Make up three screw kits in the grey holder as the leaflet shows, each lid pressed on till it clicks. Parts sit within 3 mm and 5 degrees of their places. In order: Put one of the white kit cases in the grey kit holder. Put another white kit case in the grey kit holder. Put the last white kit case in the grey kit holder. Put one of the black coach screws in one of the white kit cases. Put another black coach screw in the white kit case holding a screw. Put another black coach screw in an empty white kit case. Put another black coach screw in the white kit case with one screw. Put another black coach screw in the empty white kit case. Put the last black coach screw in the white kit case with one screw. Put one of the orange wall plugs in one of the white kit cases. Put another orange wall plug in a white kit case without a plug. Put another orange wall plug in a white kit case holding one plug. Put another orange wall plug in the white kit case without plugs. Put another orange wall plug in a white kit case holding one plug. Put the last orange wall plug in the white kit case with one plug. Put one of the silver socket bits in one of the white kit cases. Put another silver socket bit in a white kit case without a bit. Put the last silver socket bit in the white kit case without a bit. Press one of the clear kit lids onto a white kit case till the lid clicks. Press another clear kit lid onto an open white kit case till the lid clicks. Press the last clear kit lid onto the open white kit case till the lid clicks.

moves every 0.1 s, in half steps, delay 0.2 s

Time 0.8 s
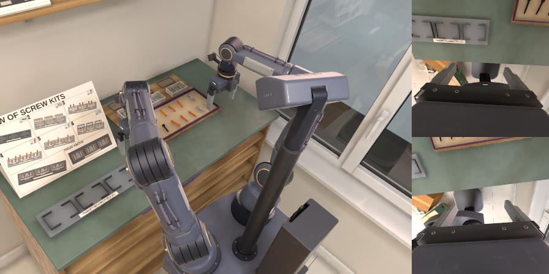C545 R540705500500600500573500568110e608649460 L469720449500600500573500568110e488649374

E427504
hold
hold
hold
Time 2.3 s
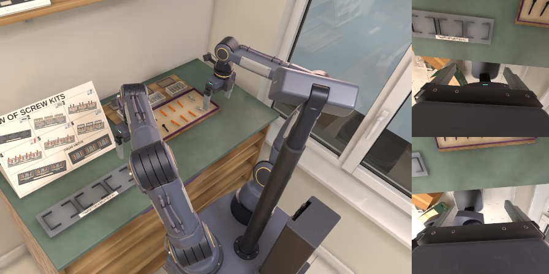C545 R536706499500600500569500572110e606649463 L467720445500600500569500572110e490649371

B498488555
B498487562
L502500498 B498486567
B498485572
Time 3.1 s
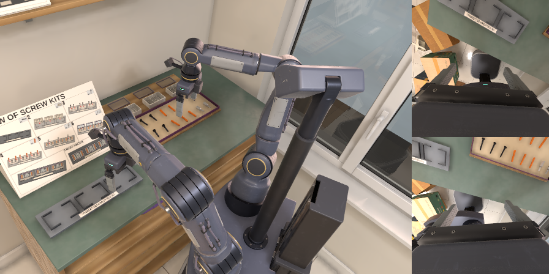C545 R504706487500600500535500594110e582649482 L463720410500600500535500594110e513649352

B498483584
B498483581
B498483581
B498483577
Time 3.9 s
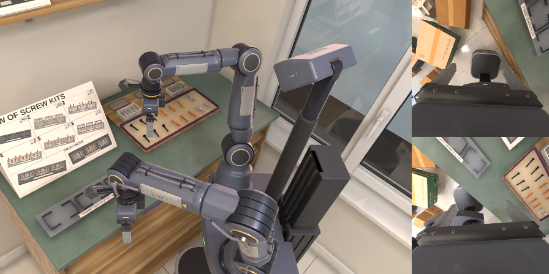C545 R477706461500600500490500600110e552649491 L474720374500600500490500600110e543649343

B498489553
B498490546
B499492538
B499494530
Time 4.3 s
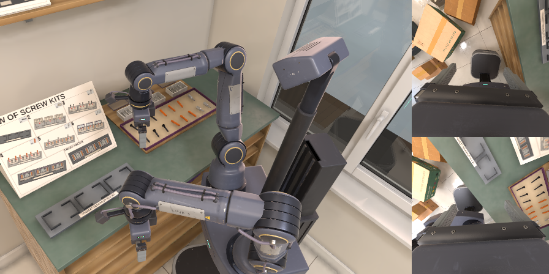C545 R471706448500600500473500596110e539649490 L483720362500600500473500596110e557649344

B499496520
B499497512
hold
hold
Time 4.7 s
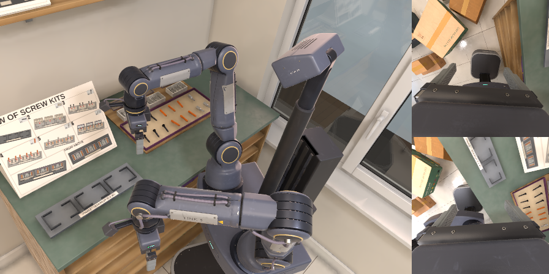C545 R469706442500600500466500594110e532649489 L487720357500600500466500594110e564649345

hold
hold
R503492500e500494500 L503492500e500494500
R503478500e500480500 L503478500e500480500
R503462500e499464498 L503462500e500464500
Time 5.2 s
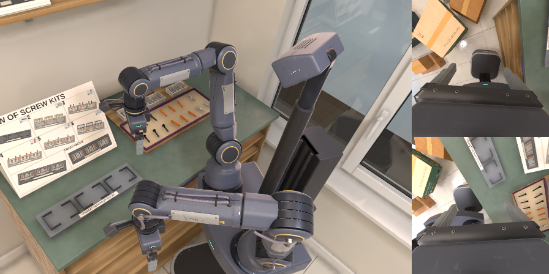C545 R469706442500600500465500594110e531649489 L488720357500600500465500594110e564649345

R503452500e497458500 L503452500e500458500
R503448500e497456500 L503448500e500456500
R503454500e499458498 L503454500e498458501
R502466499e499458498 L500466500e497460500
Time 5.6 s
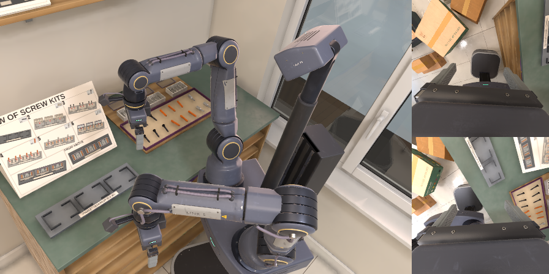C545 R469698442500600500465500594110e531643489 L488713357500600500465500594110e564643345

R502484499e497474500 L502484499e497474500
hold
hold
hold
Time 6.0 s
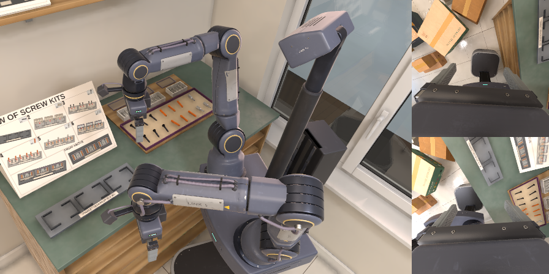C545 R469691442500600500465500594110e531635489 L488706357500600500465500594110e564635345

hold
R506502513500502500500
R509510531500506500500
R514520553500510500500
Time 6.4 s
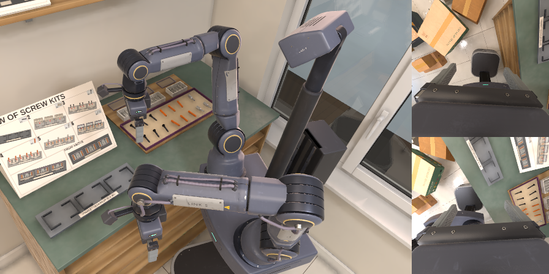C545 R469692442500600500465500594110e531635489 L488706357500600500465500594110e564635345

R519530569500514500500
R521534582500516500500
R522536587500518500500
R522536590500518500500
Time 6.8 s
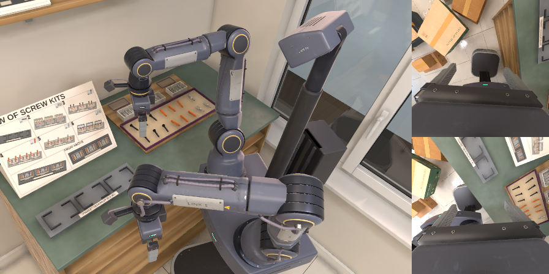C545 R472698457500600500475500597110e542634492 L488706357500600500465500594110e564635345

R522536590501518502500
R521536588501518502500
R522536590502518499500
R522538590502518499500
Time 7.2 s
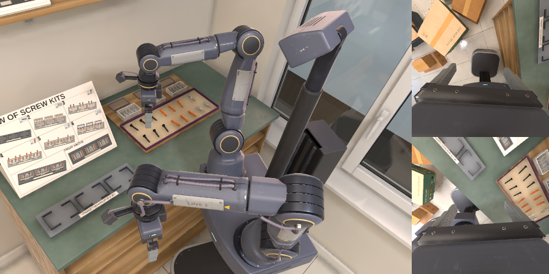C545 R476705474500600499487501599110e550635493 L488706357500600500465500594110e564635345

R522538590501518502500
R522536590501518502500
R522536590500518500500
R522536587500518500500
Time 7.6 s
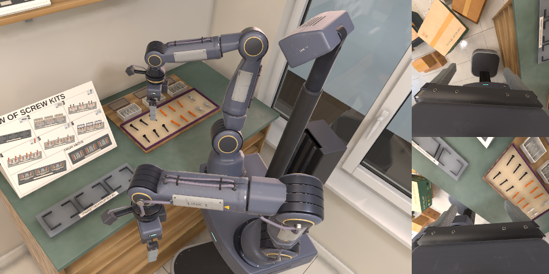C545 R479714494500600500500500600110e555634491 L488706357500600500465500594110e564635345

R522538590502518499500
R522536590503518500500
R522536590501518502500
R522536587501518502500
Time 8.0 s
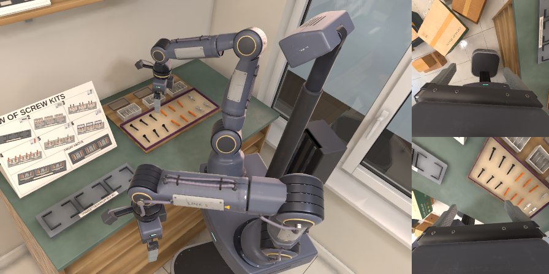C545 R484723516500600499516500599110e551633489 L488706357500600500465500594110e564635345

R521536588502518499500
R522536590502518499500
R521536588501518502500
R521536588501518502500 L503498500
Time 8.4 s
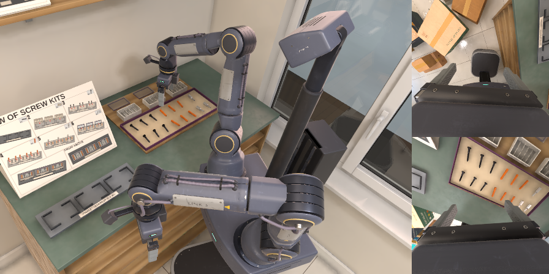C545 R488731532501600499527501596110e543634490 L488706357500600500465500594110e564635345

R522538590503518500500
R522538590502518499500
R522536587500518500500
R522536590501518502500
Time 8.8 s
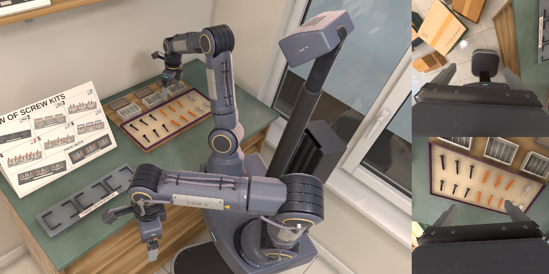C545 R492739552500600500540500592110e527637494 L488706357500600500465500594110e564635345

R522536587501518502500
R522538587501518502500
R522536587503518500500
R521536588502518499500
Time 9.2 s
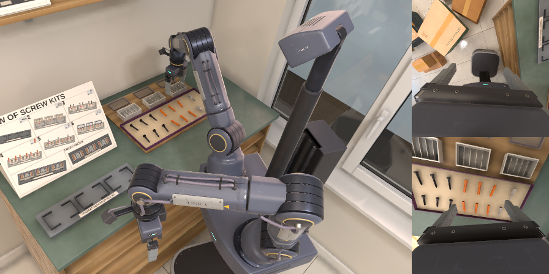C545 R496747571500600499552501585110e513648504 L488706357500600500465500594110e564635345

R521536588500518500500
R521538585501518502500
R522540587501518502500
R520540581501516502500
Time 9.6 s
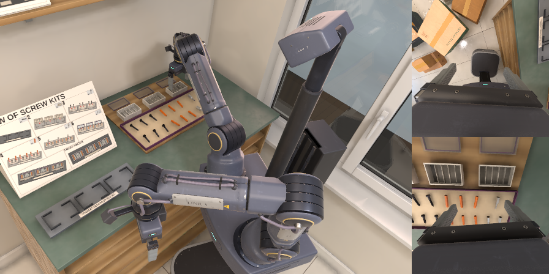C545 R500756591501600499563500578110e508663518 L488706357500600500465500594110e564635345

R518538572503514500500
R512532551503512500500
R508526529
R504512512
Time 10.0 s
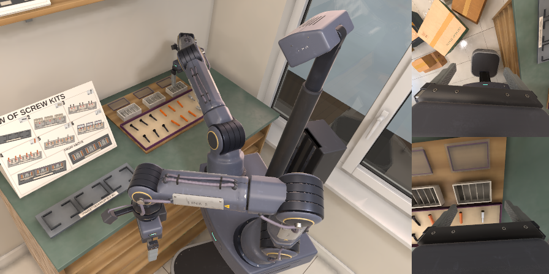C545 R504765608501600500571500570110e510681532 L488706357500600500465500594110e564635345

hold
hold
R502498499500502500500
hold
R503498500500500500500
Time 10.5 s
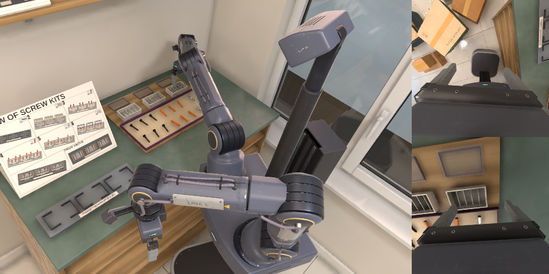C545 R504767610500600500573500569110e511686535 L488706357500600500465500594110e564635345

R502498499
hold
hold
R503496498
hold
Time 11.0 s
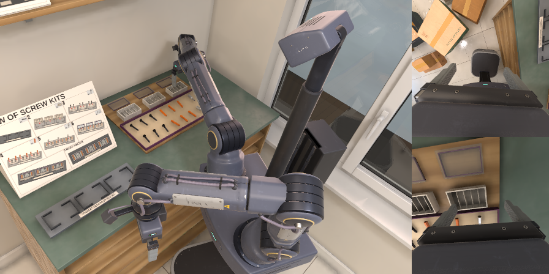C545 R504768610500600500573500568110e511687536 L488706357500600500465500594110e564635345

hold
hold
R487500490500498500500
R472504481500496500500
R467506478500494500500
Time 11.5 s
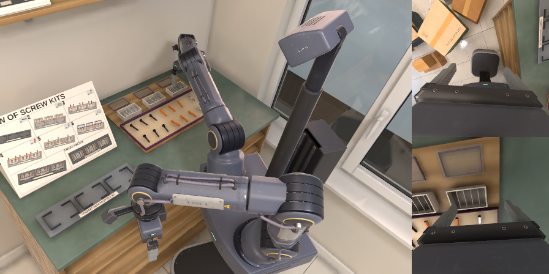C545 R504767610500600500573500568110e511686535 L488706357500600500465500594110e564635345

R471506482
R483502488
R496498495501498502500
hold
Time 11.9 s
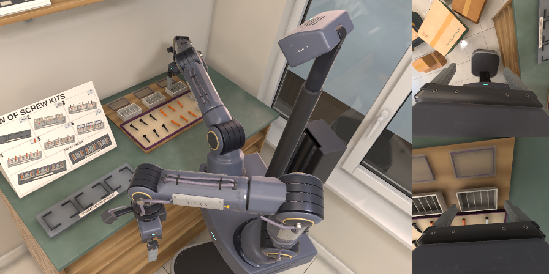C545 R498769606500600500571500571110e508685533 L488706357500600500465500594110e564635345

hold
R503514498
R503528498497500500500
R502532499
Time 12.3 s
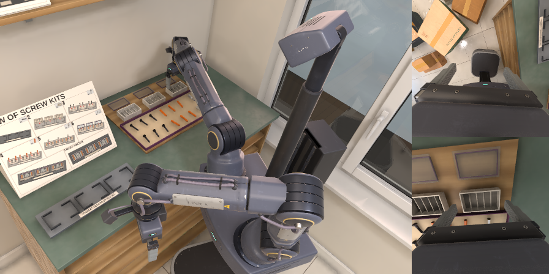C545 R497769606500600500570500571110e507684532 L488706357500600500465500594110e564635345

R503528500
R502516499
hold
R502498499
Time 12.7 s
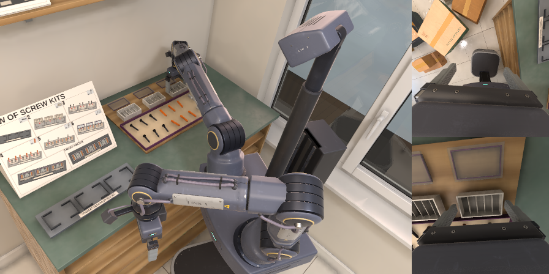C545 R497776606500600499570500571110e507689534 L488706357500600500465500594110e564635345

R502498499501500502460
R502498499501500502460
R502496499500500500460
hold
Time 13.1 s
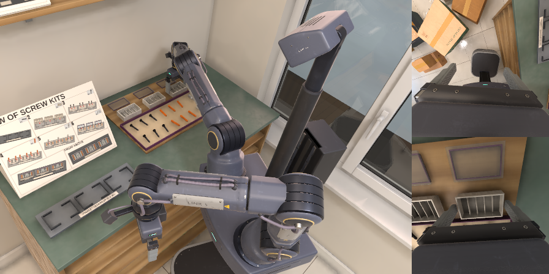C545 R497776606500600500570501571110e507688534 L488706357500600500465500594110e564635345

R504498499500500500490
R504498499500500500490
R502498499500500500490
hold
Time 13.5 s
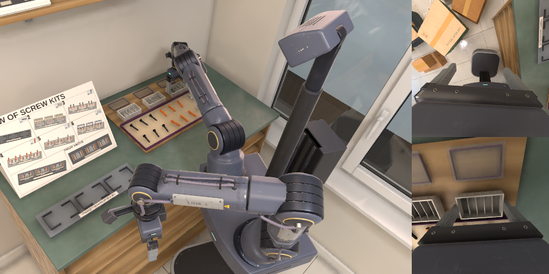C545 R497776606500600499570500571100e507689534 L488706357500600500465500594110e564635345

hold
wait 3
R502482499
R503464498
R499448493
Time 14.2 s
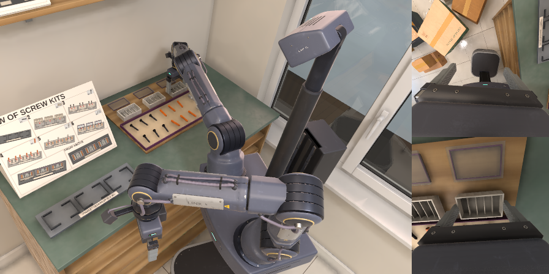C545 R497776606500600499570501571100e507689534 L488706357500600500465500594110e564635345

R495442481
R481446454
R466462425
R457476407501502502500
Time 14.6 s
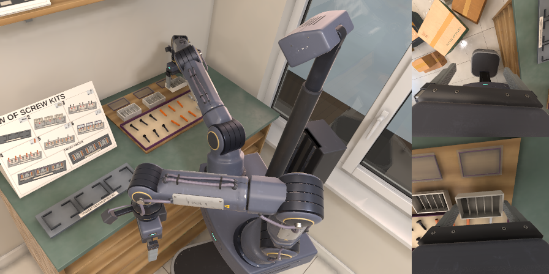C545 R495764601500600499570501571100e506678529 L488706357500600500465500594110e564635345

R454486399e476434430
R454492396e480444432
R454496396e486450437
R454498396498500501500
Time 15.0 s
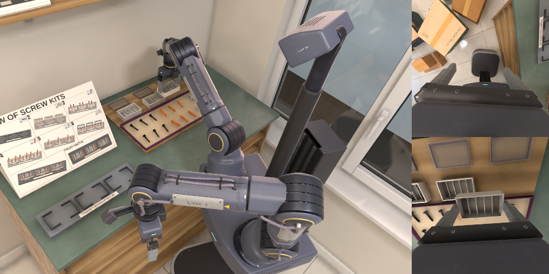C545 R486761583499600501571500571100e502666518 L488706357500600500465500594110e564635345

R453498397
R451498396500500503500
R453498397
R453498395
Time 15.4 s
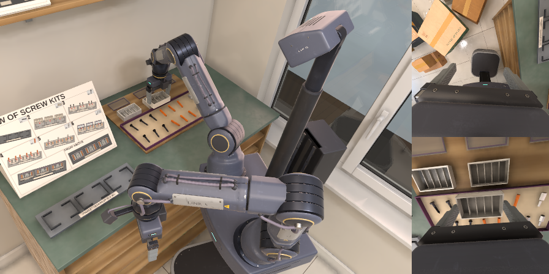C545 R475761561498600500571501570100e500656504 L488706357500600500465500594110e564635345

R454498396
R453498395
R453498397500502503500
R453498397
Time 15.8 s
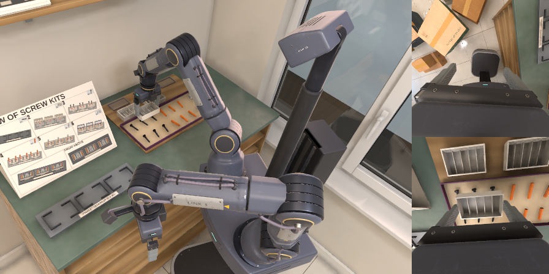C545 R465761538498600500571501570100e501649494 L488706357500600500465500594110e564635345

R455498398
R455498398
R453498397
R451498396500500503500
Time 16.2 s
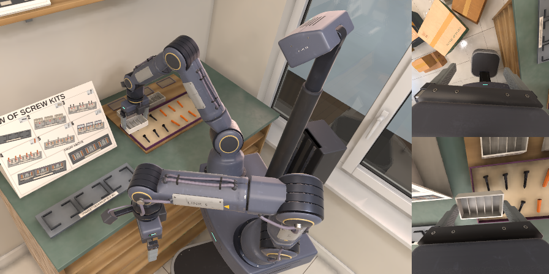C545 R455761516497600501572502570100e500646484 L488706357500600500465500594110e564635345

R454498399e483504440
R454498396e481506436
R453498397501500502500
R451498396
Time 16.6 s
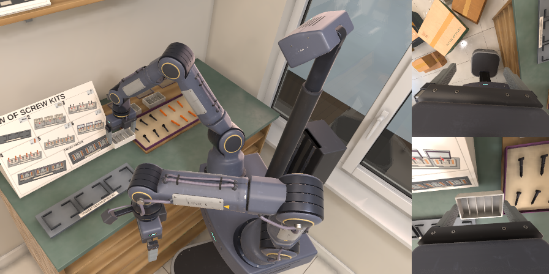C545 R444761494496600501572503570100e497646472 L488706357500600500465500594110e564635345

R453498397500500503500
R453498397
R454498399
R453498397
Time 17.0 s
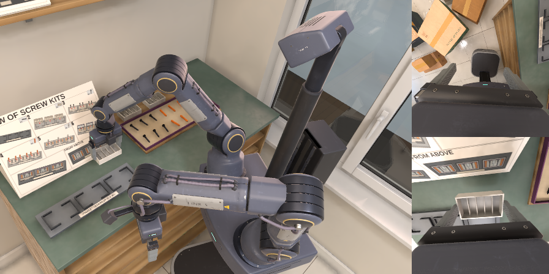C545 R433761471495600501572503570100e493649459 L488706357500600500465500594110e564635345

R453498397500500503500
R453498397
R453500397500502503500
R453502397
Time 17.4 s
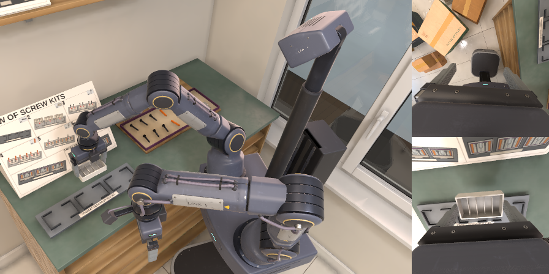C545 R422761446494600501572504569100e489656443 L488706357500600500465500594110e564635345

R454506399
R455516403
R461524418500500503500
R474528444
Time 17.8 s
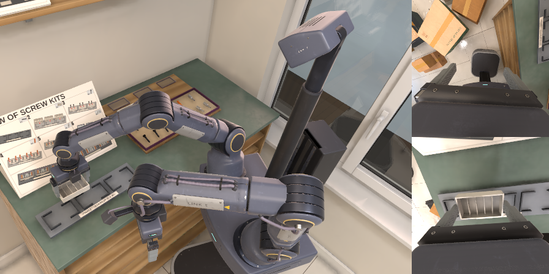C545 R413762427494600502572504569100e485664434 L488706357500600500465500594110e564635345

R488526471
R495516491
hold
hold
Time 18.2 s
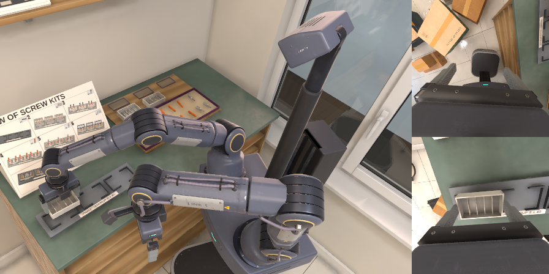C545 R407768416493600502572504569100e481674428 L488706357500600500465500594110e565635345

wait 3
R504498502
hold
R504498502
hold
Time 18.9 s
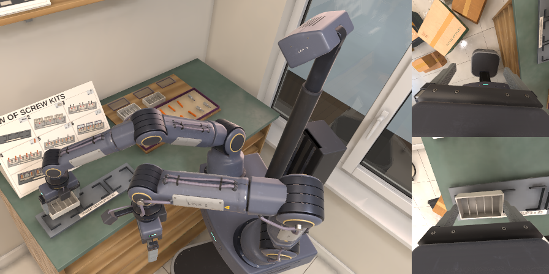C545 R408769416492600501572505569100e481674428 L488706357500600500465500594110e565635345

R501498502
R500498500
R498500491500498500500
R498502481500496500500
R497504477501496502500
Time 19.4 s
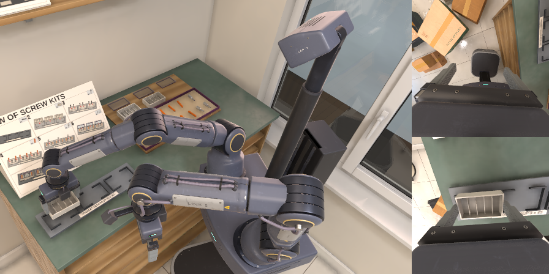C545 R407769416492600501572505569100e481675428 L488706357500600500465500594110e565635345

R496502478501496502500
R497500487
hold
hold
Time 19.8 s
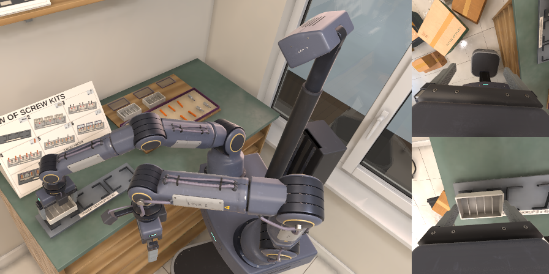C545 R406769411492600502570504571100e481677426 L488706357500600500465500594110e565635345

hold
R503500500
R503504500
R501508502
R501510502
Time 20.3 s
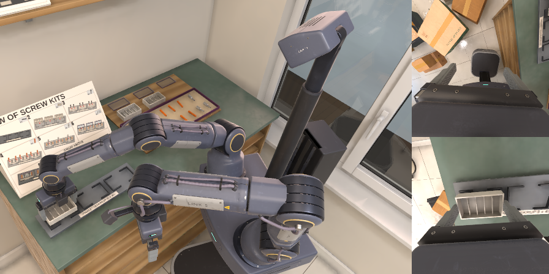C545 R406770411492600502570504571100e480678426 L488706357500600500465500594110e565635345

R506506501
R508502501499500498500
R507500499499500496500
R506502501499500493500
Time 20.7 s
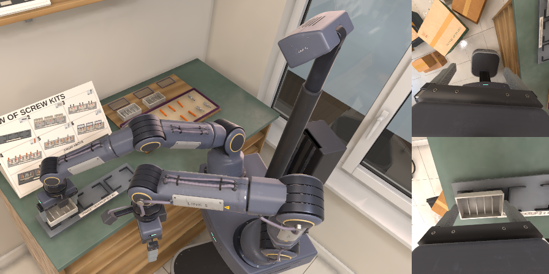C545 R407772411492600501570504571100e480678426 L488706357500600500465500594110e565635345

R503506500498500491500
R501508502496500488500
R501512502
R498512501499500496500
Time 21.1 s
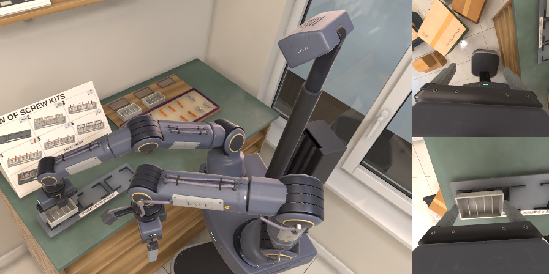C545 R407773411497600501570501571100e479680426 L488706357500600500465500594110e565635345

hold
hold
hold
R502500503500500500510
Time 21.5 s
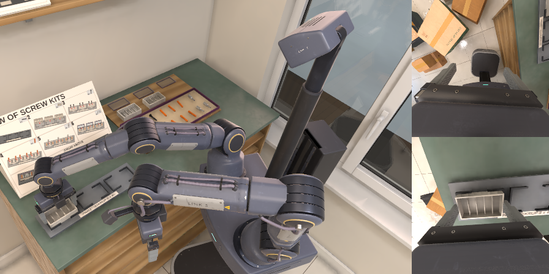C545 R406775411500600500570500571100e476684428 L488706357500600500465500594110e565635345

hold
R503500500
R503500500
hold
hold
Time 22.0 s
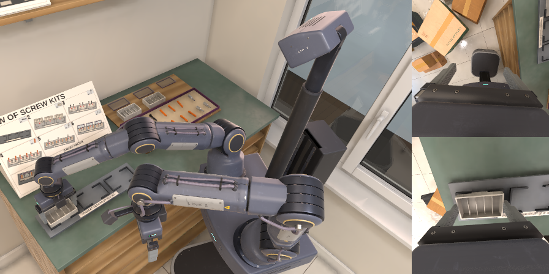C545 R406775411500600500570500571105e476684428 L488706357500600500465500594110e565635345

R501490502
R501478502
R506466511500500500497
R513460526
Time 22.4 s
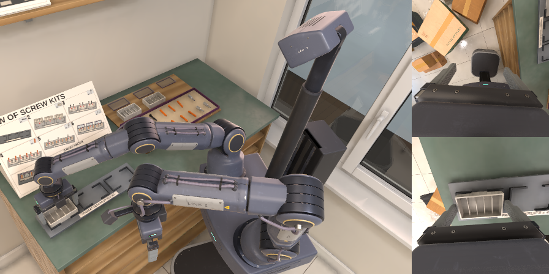C545 R406774411501600500570500571110e476684428 L488706357500600500465500594110e565635345

R522464551
R533474578
R539484594e519446534
R542490602
